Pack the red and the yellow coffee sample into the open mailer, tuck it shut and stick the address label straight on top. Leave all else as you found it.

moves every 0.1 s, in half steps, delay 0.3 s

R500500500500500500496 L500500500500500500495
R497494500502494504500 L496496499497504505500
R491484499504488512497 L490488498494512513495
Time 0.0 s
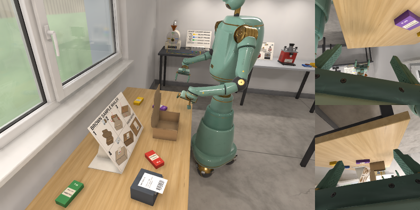C529 R562671691476567430596505472110e643608733 L555662572491563577405470513110e630609527

R483472496508478523500 L479478495487520522500
R479464495513468531496 L470472494481528531495
R475456494516460536500 L462464491475536539500
R473452496516454540496 L458458487470542543495
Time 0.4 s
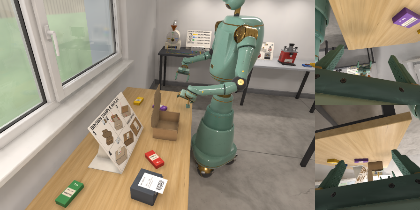C529 R561669691476567430597512478103e643608734 L553661572491565576409465520100e629609527

R473450496518452544500 L456452486469544544500
R475450494519450543500e475494507 L454448485469544544500
R475454494522450542500e472496505 L455442484467544543500
R475456497522450542500e474494506 L455438484466544542500
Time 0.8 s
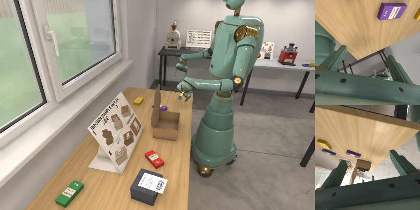C529 R556661690478569431593536506095e639607736 L546654570491574567427449546090e623607525

R476460500522450542500 L458432483464546538500
R477462501523450540500 L461428483462546537500e463476494
R476466503526452540500 L463422479460544536500
R474468506527452538500 L466414479459542535500
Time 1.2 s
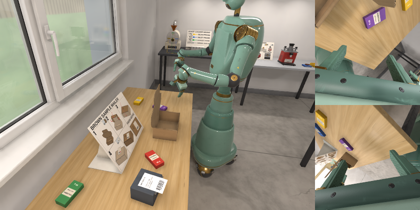C529 R550650689480573435564560548095e633605738 L535640566483585549470448580090e616602523

R474472509528452537500 L470412479458538532500
R472472512531450536500 L475414480459534527500
R468474514532452535500e467492499 L482426480465526522500e474470492
R466472518532452535500e468494497 L486442485473520518500
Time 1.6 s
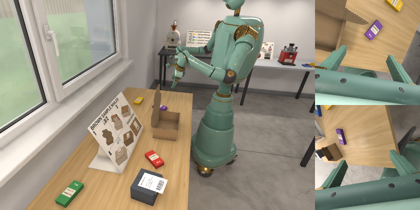C529 R545644690480579442523561576095e627603739 L528623562472592529510473596090e608596521

R466470518535452534500 L491464489483512510500
R463468521538452534500 L496486495
R463468521535456530500
R466470520534460524500 L502500501
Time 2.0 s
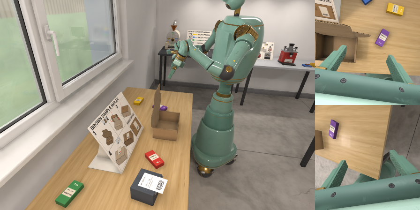C529 R538638693477586455478541589095e620601740 L524609559462591513530499595090e603589518

R472472519530468521500
R478478514521476515500
R487486508513484509500
hold
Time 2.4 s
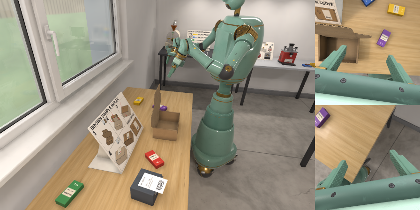C529 R531632698471591470445510583095e613598740 L524608558462591512531500595090e602588518

hold
R502498501
B502503503
B506509511
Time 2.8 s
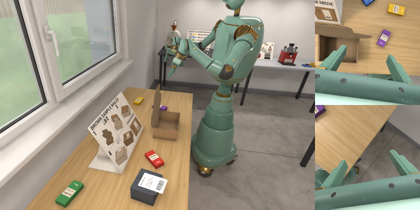C529 R528629699469591474436500577095e611596741 L524608558462591512531500595090e602588518

B511517522
B516526532
B521534541
B523539547
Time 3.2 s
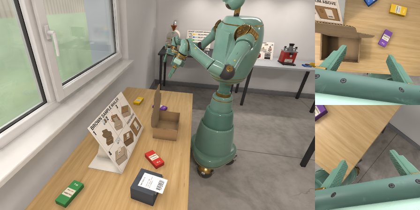C529 R526629695469591473435500576095e609596739 L524608554461591511529500596090e602589516

B524540549
B525541550
B524539548
B521535542
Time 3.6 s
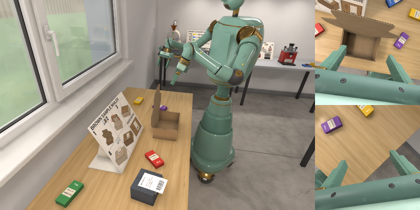C529 R510629663473591470426500567095e589596720 L526608523460592507517500599090e608588498

B518529535
B513520525
B508512514
hold
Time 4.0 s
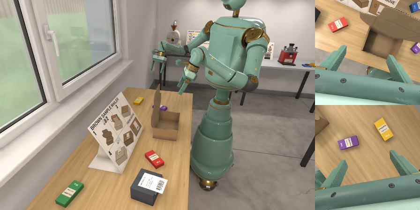C529 R498629628477591467418500557095e568596694 L532608491460591502503500600090e618588476

hold
hold
hold
hold
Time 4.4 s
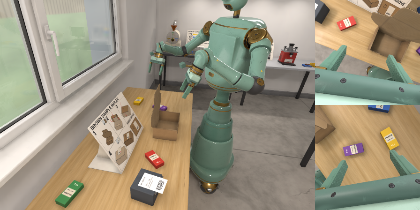C529 R496629619478591466416500554095e562596684 L535608483460591500500500600090e622589469

hold
hold
hold
R500506500e496496509 L500506500e504496491
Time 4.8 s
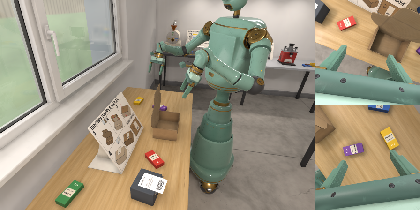C529 R496629619478591466416500554095e562596684 L535608483460591500500500600090e622589469

R500516500e490496518 L500518500e505494482
R500528500e488502521 L500528500e506502477
R500538500e488512521 L500538500e505512479
R500548500e490520518 L500548500e507522480
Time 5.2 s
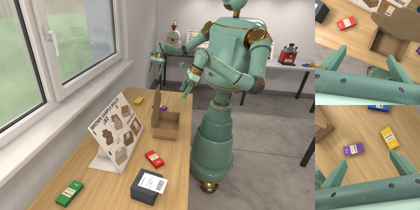C529 R496630619478591466416500554095e561596684 L535609483460591500500500600090e622588468

R501550498e491524513 L500550500e504526483
R503546500e492526511 L501544498e502528487
R502540501e492528511 L500540500e499528487
R500544500e491530509 L500544500e499530487
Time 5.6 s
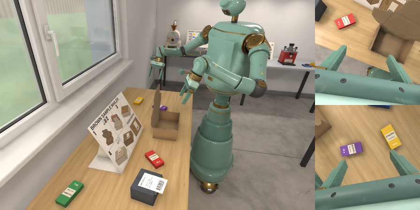C529 R496638619478591466416500554095e559598688 L535617483460592500500500600090e623591464

R500542500e491530509 L500542500e498532489
R500540500e491530509 L501540498e498532489
R502542501e491530509 L502542501e498532489
R500544500e491532506 L502542501e498534489
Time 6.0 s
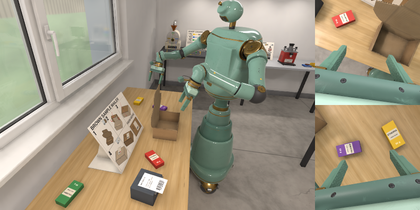C529 R496650619478591466416500554095e557604691 L535628483460592500500500600090e623597461

R500542500e491532506 L502542501e498534489
R500542500e491530506 L500544500501500498500e497534491
R502542501e491530506 L500542500e497532491
R502538501e491528506 L500538500e498530489
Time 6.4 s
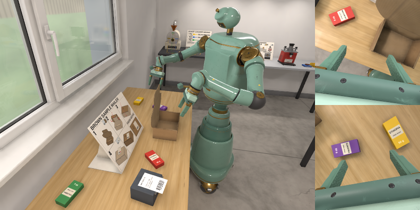C529 R496659619478591466416500554095e556611692 L535637483460592500500500600090e623604459

R500536500e490528508 L502538501e498530489
R501538498e488528506 L502538501e498530489
R502540501e490526508 L501538498e499530487
R500532500e489522509 L500532500499500502500e498528486
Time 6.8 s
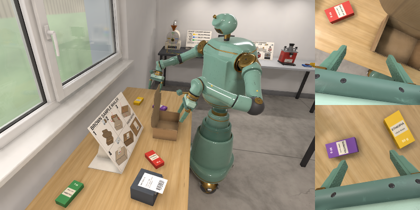C529 R496666619478591466416500555095e554617694 L535646483460592500500500600090e623611457

R500520500e489516509 L500520500e496520488
Re493504507 Le499506492
L502500501
hold
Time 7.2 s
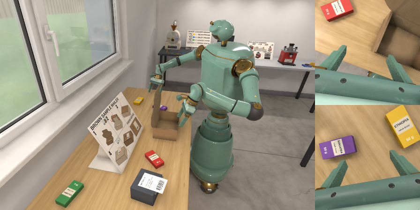C529 R496675619478591466416500555095e552623696 L535654483460592500500500600090e622617454

hold
hold
R486504502500496500500
R471504507500492500500
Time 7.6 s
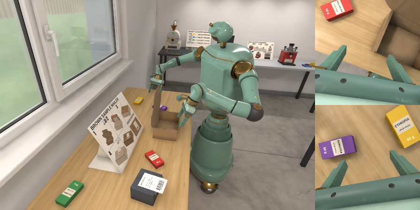C529 R496675619478591466416500555095e551623697 L535654483460591500500500600090e622618453

R450506509500486500500
R433510512500482500500
R422512514500478500500
R416514515502478501500
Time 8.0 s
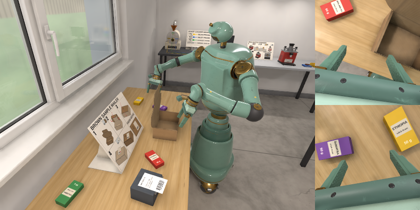C529 R493676619479591465415501552095e550624695 L535654483460592500500500600090e622618453

R416516515500478503500
R422524511500480503500
R442536503502486501500
R459546496502492501500
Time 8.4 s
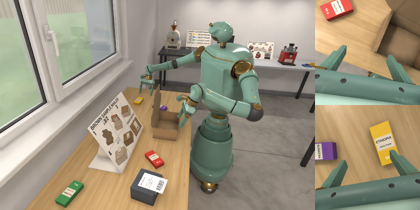C529 R474679622486591462407501536095e543627687 L535654483460592500500500600090e622618453

R479542492502496501500
R493532493
R498518496
R500506500
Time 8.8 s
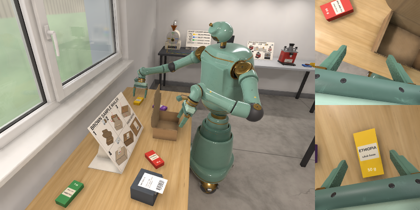C529 R463687623490591461404501527095e536631674 L535654483460592500500500600090e622618453

hold
hold
R501510496
R500522493
R500526490
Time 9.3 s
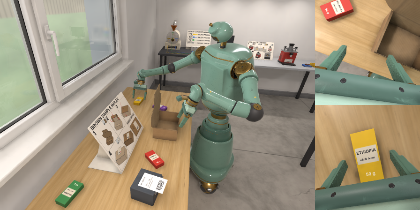C529 R462690622489591461404500527095e535632671 L535654483460592500500500600090e622618453

R500522490
hold
R501504498
hold
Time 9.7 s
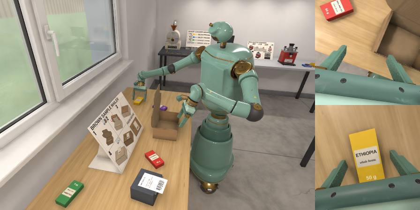C529 R462693620489591461404500527095e535634669 L535654483460592500500500600090e622618453

R500500500500500500460
R500498500500500500460
R500498500500500500460
R502498501500500500484
